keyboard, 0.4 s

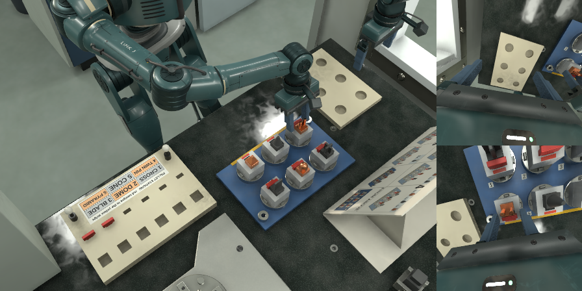R 187 1002 702, 12 98 -16, -79 -1 -61, 44. L 385 901 845, 0 100 0, -76 0 -65, 110. Base. Camera 1085, -2 85 53, 100 2 0

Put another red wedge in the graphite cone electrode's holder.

R> r36 s1
